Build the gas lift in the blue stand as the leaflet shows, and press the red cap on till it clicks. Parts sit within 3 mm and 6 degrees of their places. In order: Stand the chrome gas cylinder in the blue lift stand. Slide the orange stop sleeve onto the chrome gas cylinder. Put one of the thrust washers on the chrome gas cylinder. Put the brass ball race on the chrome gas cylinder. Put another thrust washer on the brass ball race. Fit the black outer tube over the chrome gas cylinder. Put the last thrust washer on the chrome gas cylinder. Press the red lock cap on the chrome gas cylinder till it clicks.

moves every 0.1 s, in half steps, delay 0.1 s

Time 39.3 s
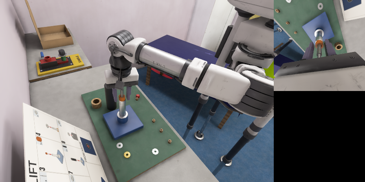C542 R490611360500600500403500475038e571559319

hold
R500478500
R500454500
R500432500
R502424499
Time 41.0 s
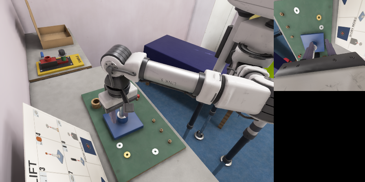C542 R490617335500600500423501437038e578561313

R498602475498498501500
R500594485
R500572494
R499546498
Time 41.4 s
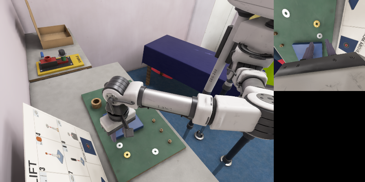C542 R490634332500600500423500436038e578569311

R500520500
R500508500
hold
hold
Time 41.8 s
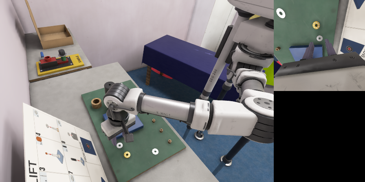C542 R490639331500600500423500436038e578572310

hold
R500514500
R500530500
R500542500
R498540501
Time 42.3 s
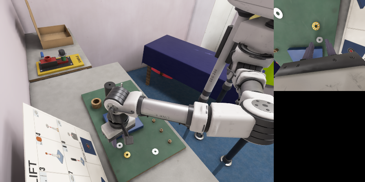C542 R490643331500600500423500436038e577573310

R500532500
R500522500
R500510500
hold
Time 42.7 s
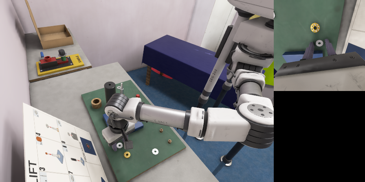C542 R490648331500600500423500436038e577577310

R500502500500500500462
hold
hold
hold
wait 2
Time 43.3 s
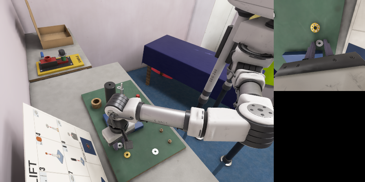C542 R490648331500600500423500436024e577577310

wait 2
R500484500
R500462500
R500432500
R501414502
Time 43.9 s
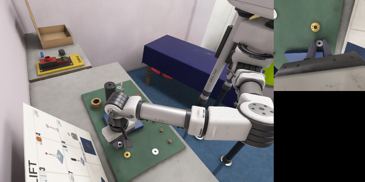C542 R490643331500600500423500436023e577573310

R501400504
R501396504
R501394504
R501394508
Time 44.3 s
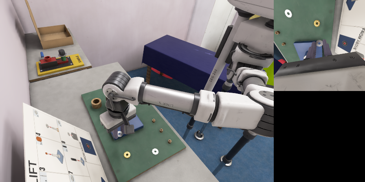C542 R490626332500600500423500436023e578566312

R500394513
R501396516
R502398518
R502400525
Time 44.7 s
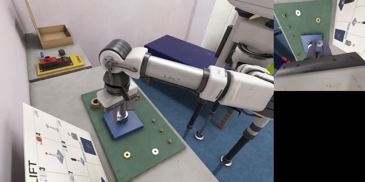C542 R490601334500600500423500436023e578553317

R500408540
R500424552e480478523
R502454565e478492517
R500484573
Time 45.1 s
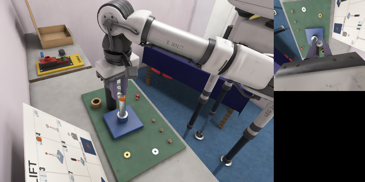C542 R490583343500600500423500436023e574548322

R500508578
R500520573
R501528550
R501526523
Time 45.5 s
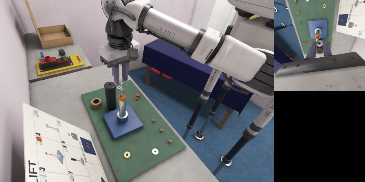C542 R490585359500600499423499436023e571548324

R499518504
R500508500
hold
hold
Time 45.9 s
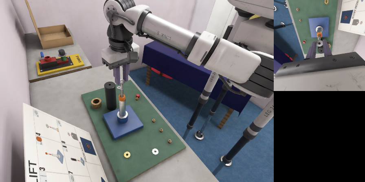C542 R490588360500600500423500436023e571549324

hold
R500506500
R500512500
R500518500
R500520500
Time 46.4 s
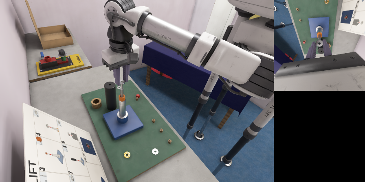C542 R490589360500600500423500436023e571549323

R500524500
R500526500
R500524500
R500520500
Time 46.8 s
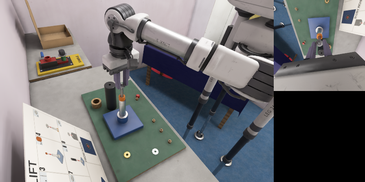C542 R490594360500600500423500436023e571551322

R500512500
hold
hold
R500502500500500500515
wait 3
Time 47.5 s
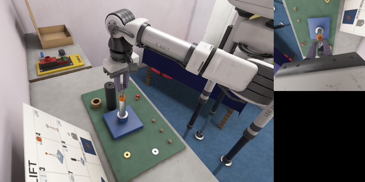C542 R490597360500600500423500436023e571552322

hold
hold
R500498500
hold
hold
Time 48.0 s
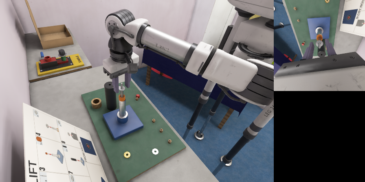C542 R490597360500600500423500436038e571552322

hold
R500478500
R501452497
R503430489
R506426473
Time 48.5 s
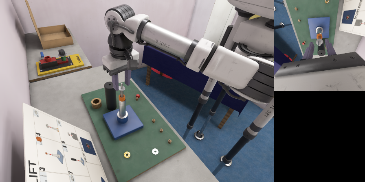C542 R490590360500600500423500436038e571549323

R511438442
R518458412
R522482397
R520504397
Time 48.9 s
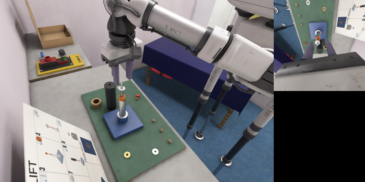C542 R493579346500600500423500436038e577547321

R517540409
R514572424
R511596442500500500500
R508606458
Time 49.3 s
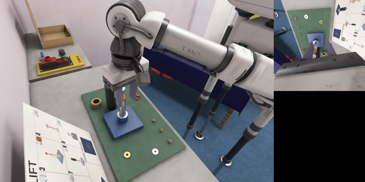C542 R496586330500600500423500436038e582552316

R504612473
R503612482
R502614487
R501614489
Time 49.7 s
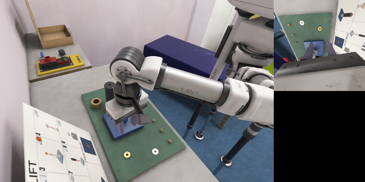C542 R498612323500600500423500436038e587565308

R500610494
R501602496
R501578497
R499550498
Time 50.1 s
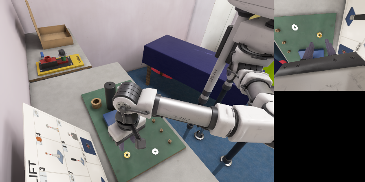C542 R498634322500600500423500436038e587575306

R500522500
hold
R500500500
hold
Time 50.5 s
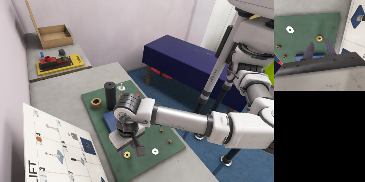C542 R498638322500600500423500436038e587576305

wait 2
R500516500
R500530500
R500540500
R500538500
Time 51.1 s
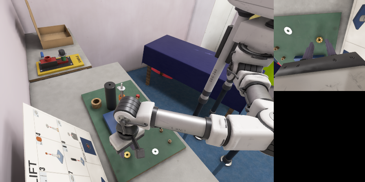C542 R498642322500600500423500436038e587578305

R501530502
R498520501
R500510500
R500504500
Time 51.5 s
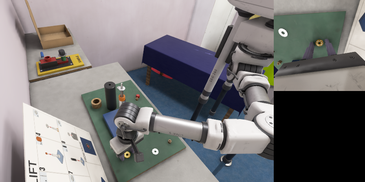C542 R498648322500600500423500436038e586581305

hold
R500500500500500500462
hold
hold
hold
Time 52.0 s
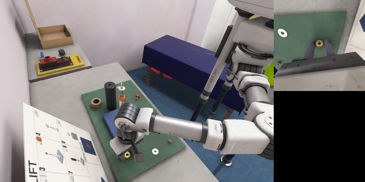C542 R498648322500600500423500436024e586581305

hold
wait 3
R500478500
R500454500
R501422502
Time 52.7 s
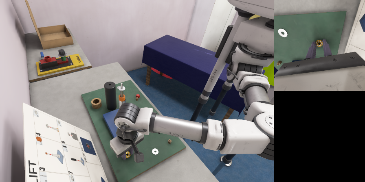C542 R498646322500600500423500436023e587579305

R499404504
R500388506
R499386511
R497386516
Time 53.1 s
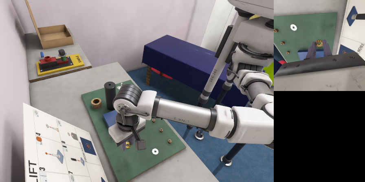C542 R498625323500600500423500436023e587568307

R497388522
R494390533
R492394542
R489406558
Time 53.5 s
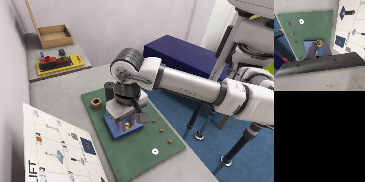C542 R497602328500600500423500436023e584557312

R486420576
R481440592
R478460602
R479480599
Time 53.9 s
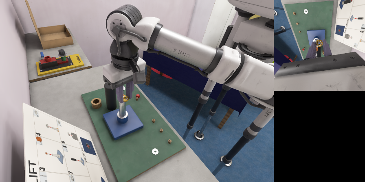C542 R493587344500600500423500436023e576550320

R482494588
R489508558
R494518527
R498516507
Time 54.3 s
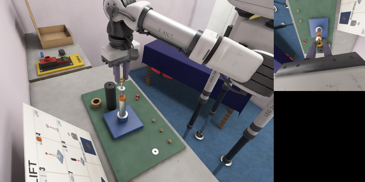C542 R490586360500600499423500436023e571549324

R500508500
R500502500
hold
hold
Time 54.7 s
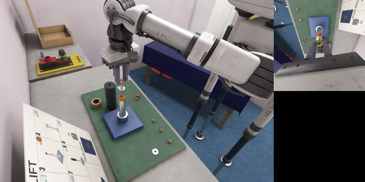C542 R490588360500600500423500436023e571549324

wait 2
R502508499
R502516499
R499524498
R499528498
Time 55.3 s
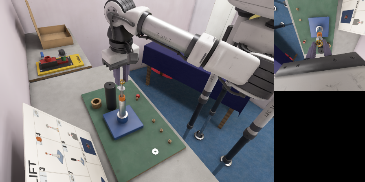C542 R490590360500600500423500436023e571550323

R500530500
R500526500
R500516500
hold
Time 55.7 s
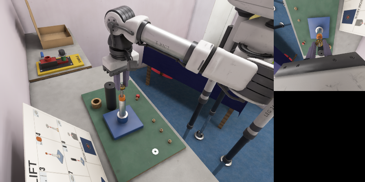C542 R490596360500600500423500436023e571553322

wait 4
R498502501
hold
R500502500
hold
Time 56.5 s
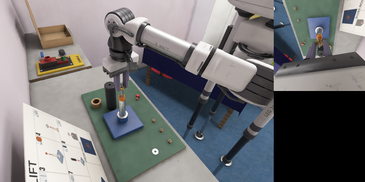C542 R490596360500600500423500436023e571553322

hold
R500502500500500500515
hold
hold
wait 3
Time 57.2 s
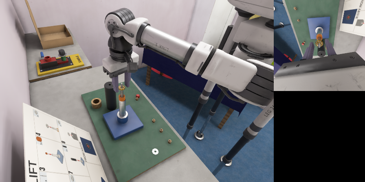C542 R490596360500600500423500436038e571553322

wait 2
R500480500
R499458503
R498438513
R497434530
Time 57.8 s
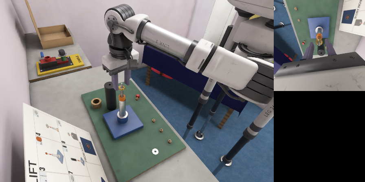C542 R490591360500600500423500436038e570550324

R492444559
R487458584e455488544
R483472600e444504547
R483484606
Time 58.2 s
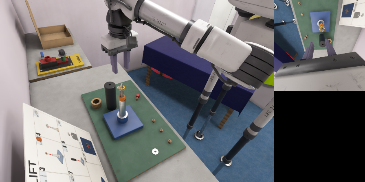C542 R488580374500600500423500436038e562547332

R483496606
R484504608
R483522604
R485540597
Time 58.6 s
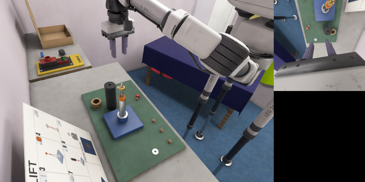C542 R485579393500600500423499436038e555546341

R486562582502500499500
R489578571
R490592556
R491598545
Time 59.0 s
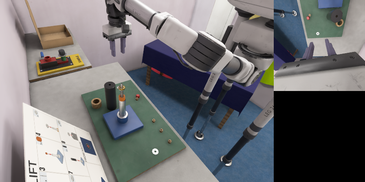C542 R482591411500600500423500436038e547550350

R494602533
R495604525
R495606518
R498606513
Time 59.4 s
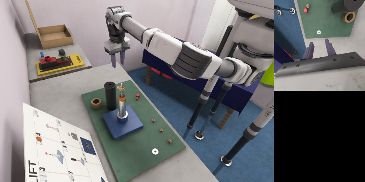C542 R481614419500600500423500436038e540561351

R499602509
R497594505
R499570503
R500544500
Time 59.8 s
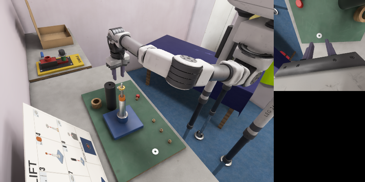C542 R480635420500600500423500436038e538570351

R500520500
hold
hold
hold
